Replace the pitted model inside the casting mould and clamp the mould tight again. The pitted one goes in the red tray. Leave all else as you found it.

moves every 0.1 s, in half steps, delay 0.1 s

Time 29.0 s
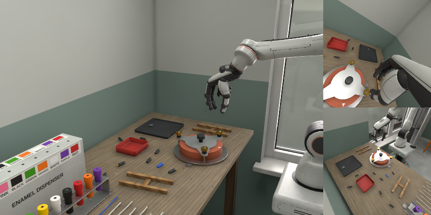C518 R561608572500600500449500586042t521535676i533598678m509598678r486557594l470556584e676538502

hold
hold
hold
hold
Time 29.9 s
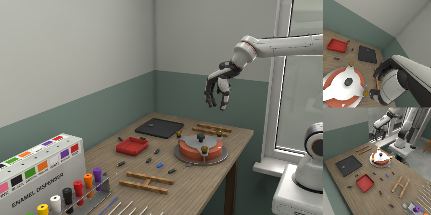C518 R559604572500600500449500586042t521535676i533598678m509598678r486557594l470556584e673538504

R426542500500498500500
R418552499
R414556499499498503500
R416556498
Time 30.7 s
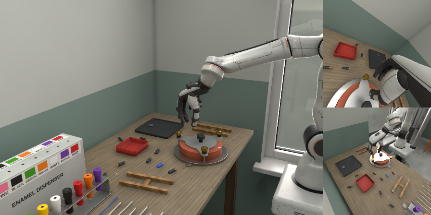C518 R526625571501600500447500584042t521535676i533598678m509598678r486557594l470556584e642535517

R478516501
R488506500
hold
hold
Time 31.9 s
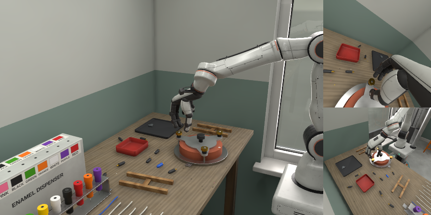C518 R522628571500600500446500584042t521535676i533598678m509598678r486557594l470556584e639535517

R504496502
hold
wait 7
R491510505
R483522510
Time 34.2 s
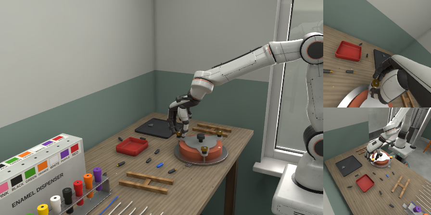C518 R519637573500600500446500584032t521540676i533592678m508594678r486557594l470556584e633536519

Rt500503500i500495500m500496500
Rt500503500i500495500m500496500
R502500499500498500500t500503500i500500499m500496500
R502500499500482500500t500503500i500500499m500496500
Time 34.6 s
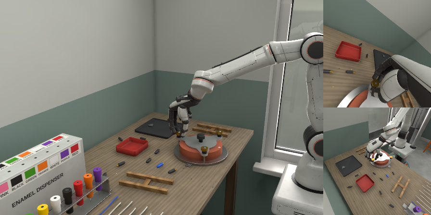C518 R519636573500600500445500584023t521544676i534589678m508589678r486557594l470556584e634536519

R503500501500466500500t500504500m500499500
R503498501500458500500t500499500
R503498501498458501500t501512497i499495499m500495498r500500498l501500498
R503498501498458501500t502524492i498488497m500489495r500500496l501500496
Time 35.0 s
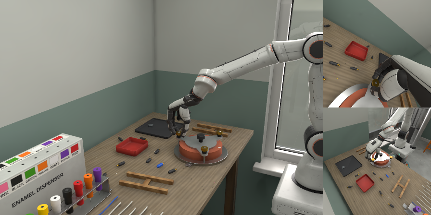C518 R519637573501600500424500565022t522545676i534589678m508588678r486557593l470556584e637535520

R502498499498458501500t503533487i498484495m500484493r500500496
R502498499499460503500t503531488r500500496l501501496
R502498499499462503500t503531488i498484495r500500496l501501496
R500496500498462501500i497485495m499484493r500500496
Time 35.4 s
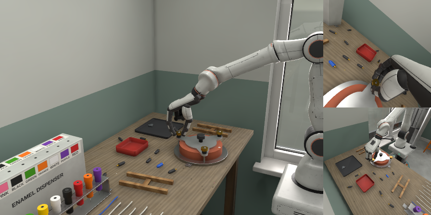C518 R519637574500600501410500543018t522548676i534587677m509587677r486557589l470556580e637535520

R500496500498462501500r500501496l500501497
R500496500498460501500r500501496l500501497
R502496499498456501500
R500496500498452501500m500485494r499501496l500501497
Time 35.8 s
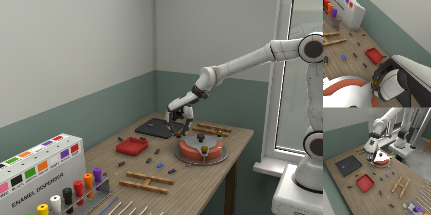C518 R519637574500600501400500510018t522548676i534587677m508586677r486558583l470558575e634536524

R500496500498450501500
R500496500498450501500
R500496500498442501500r500502498l500501499
R500496500498428501500
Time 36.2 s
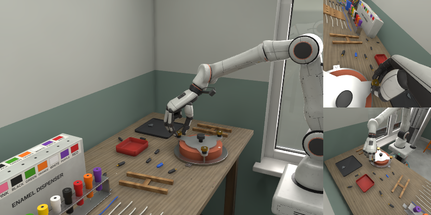C518 R519637574500600501404500471018t522547676i534587677m508586677r486559581l469559573e628539531

R500496500498422501500
R502496499497448499500r499502499
R501496497497480499500
hold
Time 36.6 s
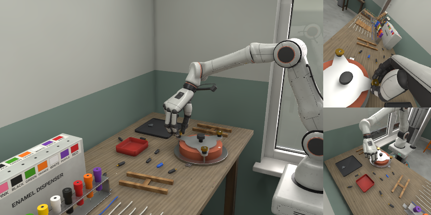C518 R519637574499600500422499437018t522547676i534587677m509586677r485561579l469559572e620543538

hold
R492496475499506498500t501526491i498488496m500489495
R482494462499514498500t500510497i499495499m500496498
R466494490499516498500t501502500i500503501m500502501
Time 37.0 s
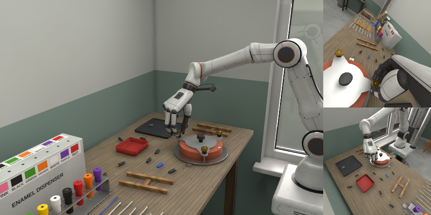C518 R518636573500600501419500441020t518540677i533580676m509582676r485561579l469559572e621542536

R460498530498514501500t504506499i501508502m500505502
R496500549498516501500t502510498i501508501m500506502
R548500530500516500500t501507498i501505500m500504500
R572498472503516501500t500497499i500505500m500506500r500499502l500499502
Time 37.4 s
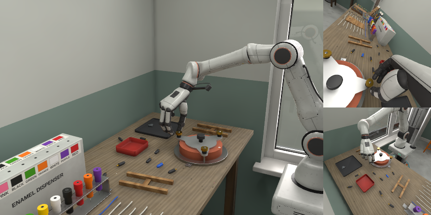C518 R517636579500600499413499451024t522544676i534593678m509588678r485561579l469559572e621543538

R558500422502516499500i500501500l500500504
R504502435502514499500t499497500i499495499m500503500r500497508l501497507
R450504483501514497500m501494498r500498505l502496506
R434502538499514498500r501496506l501498506
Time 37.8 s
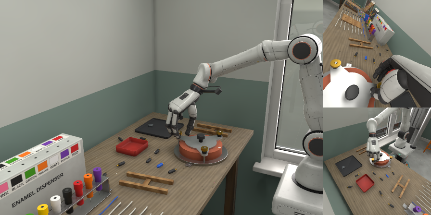C518 R520636568499600500408499460032t522540676i534593678m509593678r485559585l469557578e629538530

R463502568499514498500m501500500r501497505l501499505
R514500564501514502500t491509499l501500503
R555498526501516502500t493513498m500501500r500500503l501500502
R564498458501516502500t499503500l500500501
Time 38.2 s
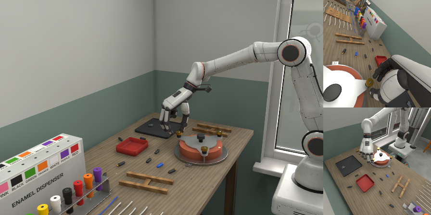C518 R519636579500600499404500472032t520540676i534594678m509593678r487555591l470555583e626540533

R538496411503514501500t501500500r499501502l500500501
R488500435502514499500i500492498
R447504492501514497500t501499500i500498500m500492498r500501502
R445502553499514498500m500497500
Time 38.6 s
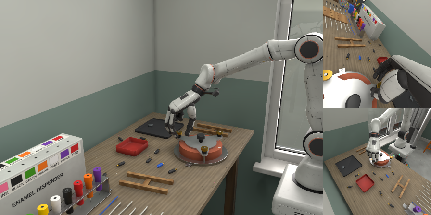C518 R517636569500600500401500483032t521540677i534592678m509594678r486556593l469556584e630537527

R479500575500514500500m500499500r500501501
R526498561502514503500t492508499
R558498512501514502500t494513498m500501500
R553498444503516501500t499504499
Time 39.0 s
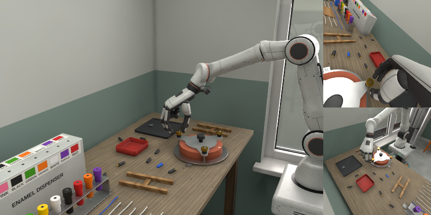C518 R520636579500600499400500494032t520540677i534593678m509593678r486557594l470556584e631538529

R519498406502516499500t501500500
R475502441501514497500
R446504506499512498500m500492498
R458500562500514500500
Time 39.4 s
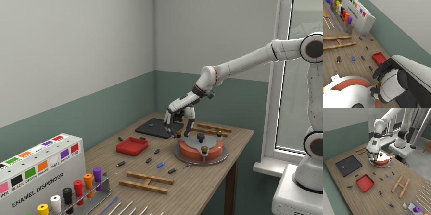C518 R516636570500600500400500506032t521540677i534593678m509594678r486557594l470556584e633536524

R495498579500514500500m500499500
R539498554501514502500t492508498
R559496502501514502500t493513498m500501500
R538498434503516501500t498504499
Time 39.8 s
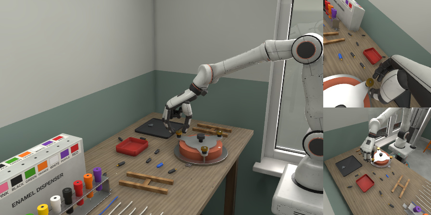C518 R519636580500600499401500516032t521539677i534593678m509593678r486557594l470556584e632537527

R496498403503516501500t501500500
R462502448501514497500
R452502521501512497500m500493499
R474498571500514500500
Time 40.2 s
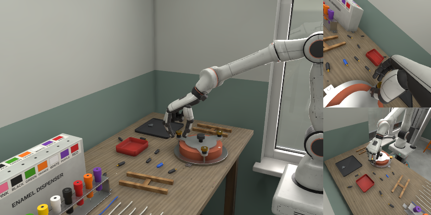C518 R515636571500600500404500528032t522540676i534593678m509594678r486557594l470556584e635536522

R513500578498514501500m500499500
R549498543501514502500t492508499
R558496489503514501500t493512498
R527498431503514501500t498504500
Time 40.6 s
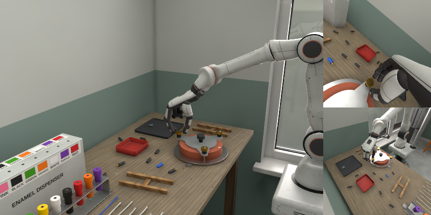C518 R522636578500600499408500539032t521540677i534593678m509593678r486557594l470556584e638535521

R479498408502514499500t501500500m500501500
R454502448501514497500
R453504518499514498500m501493498
R484500572500514500500m500497499
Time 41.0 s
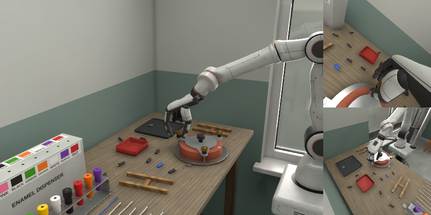C518 R514636570500600500413500549032t521540677i534593678m509594678r486557594l470556584e635536521

R525498578500514500500m500499500
R536498534501508502500t492506499
R521498476501502502500t490514498
R507496457t496510498
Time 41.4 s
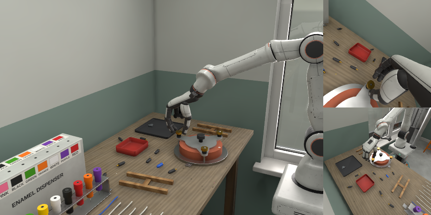C518 R519636578500600499417500555035t521537677i534593678m509593678r486557594l470556584e635536522

R505496476
hold
hold
R478500499t501501500
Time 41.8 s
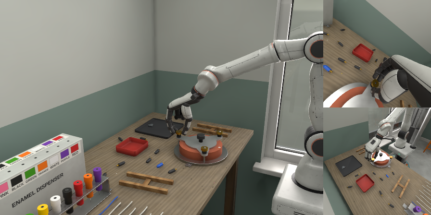C518 R519635574500600500416500555029t519543676i534593678m509593678r486557594l470556584e638535520

R463502503t501500500
R487500529t503502500
R526500552t503509499
R554500529t500513498
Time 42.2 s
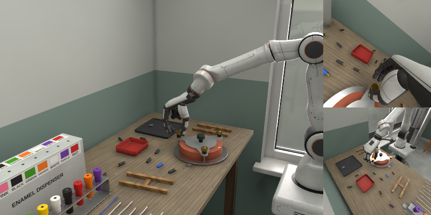C518 R517635578501600499416501555039t522533678i534593678m509593678r486557594l470556584e635536522

R554500478t500513498
R510498427t500502500
R461498414t500497500
R448502466i499491498
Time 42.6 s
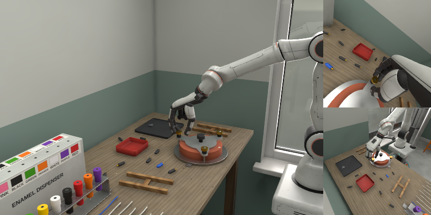C518 R519635569499600500417499555033t521543676i534594679m508600680r486557594l470556584e640535518

R459504533t500497500
R494500577i500500499m500497499
R534500570i500501500
R558498531t492507499m500500499
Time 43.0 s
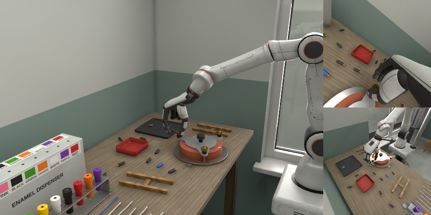C518 R517636578501600499416501555040t526531678i533592677m509593678r486557594l470556584e635536522

R554496478t493511498m500501500
R510498427t499503499
R461498414t501500500
R446502467i500490498m500499500
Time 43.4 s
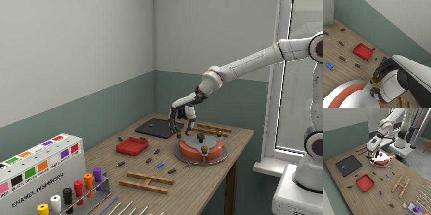C518 R519635569499600500417499555036t520541676i533595678m508601679r486557594l470556584e640535518

R459504533i500497500m501491498
R496500576i500499500
R534498573i500501500m500499500
R558498531t493507499i500501500m500501500
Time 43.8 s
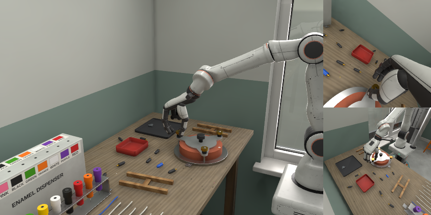C518 R517636578501600499416501555040t526531678i534592678m509592678r486557594l470556584e635536522

R555498479t494512498
R510498427t499504499
R466498414t500501500
R469500467t501499500i500490498
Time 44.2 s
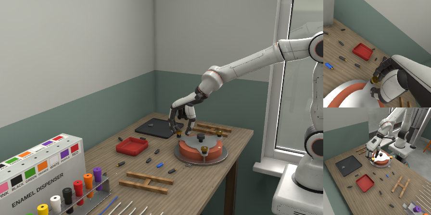C518 R519635569499600500417499555036t521542676i534595678m509602680r486557594l470556584e640535518

R497502530m500490498
R510498545t500499500i500499500m499492498
hold
R501498502i500501500m499500500
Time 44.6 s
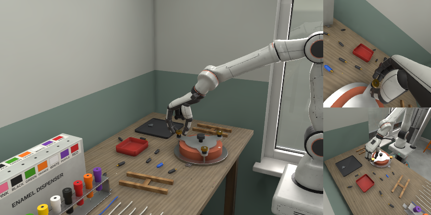C518 R519635573500600499416500555030t521540676i534592678m509591677r486557594l470556584e638535520

Ri500501500
Rm500502500
Rm501501500
Rt500502500i500498500m501498500
Rt500504500i500496500m500496500
Ri500496500
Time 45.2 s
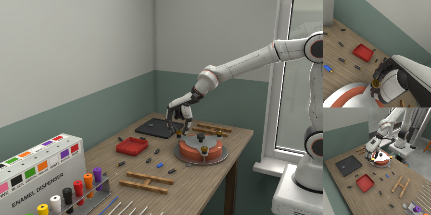C518 R519635573500600500416500555028t521542676i534591678m509591678r486557594l470556584e638535520

Rt500504500i500496500m500496500
Rt500503500i500496500m500501500
Rt500500501i500496500
Rt500498500i500495500
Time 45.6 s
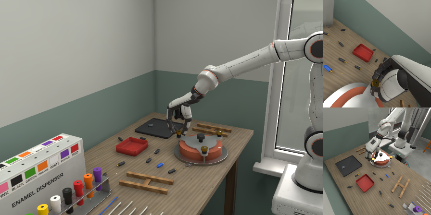C518 R519635573500600500416500555024t521544677i534587678m509591678r486557594l470556584e638535520

Rt501506498i499498499m500496499r500500499l501500499
Rt501512496i499496498m500493498r500500496l501501496
Rt501509498i499498499m500495499
Ri499496499r500500496l501501496
R503498501t501509498i499495499m500495499r500500496l501501497
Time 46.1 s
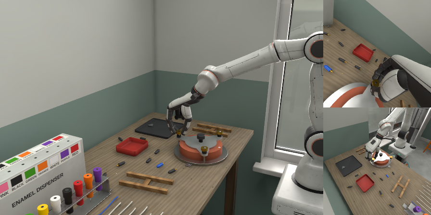C518 R519635573500600500416500555021t522546676i534587678m509589677r486557590l470556581e638535520

Rt501511497i499494498m500494498r500500496l501501497
Rr500501496l500501497
R503498501500498500500t500513497i499493498m499493498r500501496l500500497
R503498501500484500500r500501496l500501497
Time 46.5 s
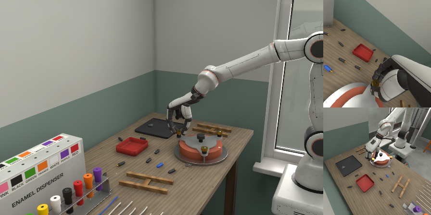C518 R519635573500600500416500555020t522546676i534586678m509589678r486557585l470558577e638535520

R503498501500468500500r500501496l500501497
R503500501500462500500t500515496i499492498m500492497l500501497
R503500501498462501500t499517495i498491497r499502498l500501498
R502498499498460501500i498490497r499502498
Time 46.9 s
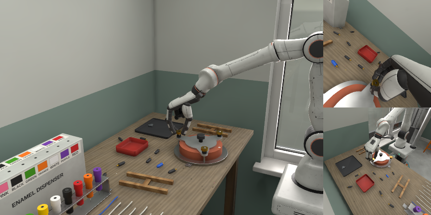C518 R519635574500600501406500535020t524546677i534587678m508587678r486558581l469559573e637535521

R502498499498464501500t496517494
R502494499r500502499
R502490499498494501500t494516494
R502484499
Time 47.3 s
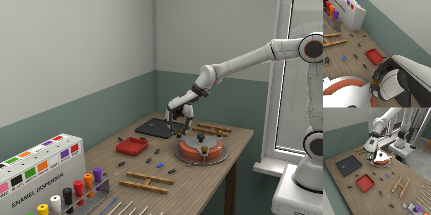C518 R519635574500600500401500517019t526547676i534588678m508587677r486560580l469559573e636536523

R500478500t493516495
R500472500
R503476501
R503484501t501516496i499493498m500490496
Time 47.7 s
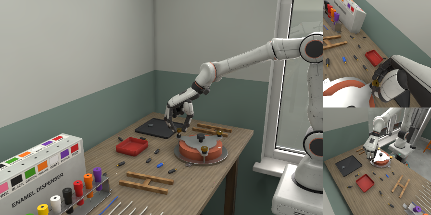C518 R519631574500600500401500516020t518546676i534585678m509589678r486561580l469559573e637536522

R503486501
hold
R502496499
Rt504516495m500489495
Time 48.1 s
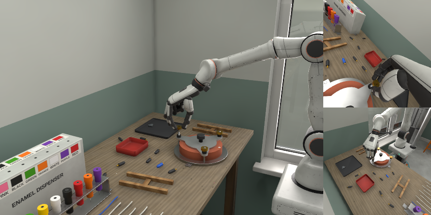C518 R519629574500600500401500516019t518546676i534585678m509589678r486561580l469559573e637535522

hold
R499498498500506500500
R495498491500522500500
R489498485500536500500
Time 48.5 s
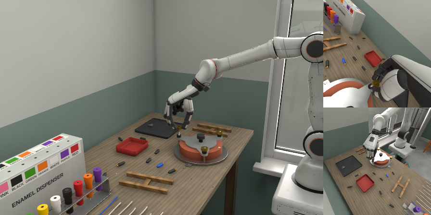C518 R519629573500600500402500520020t520546676i534585678m509589678r486561580l469559573e638535521

R487500482502540499500
R485504483502538499500
R486508485503538501500
R486510485503540501500
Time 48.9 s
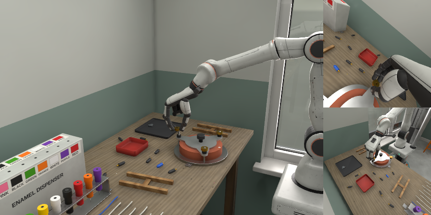C518 R516630570500600499412501547020t520546676i534585678m509589678r486561580l469559573e637535519

R485510483502540499500
R485512483502542499500
R482516481502550499500
R480518477502556499500
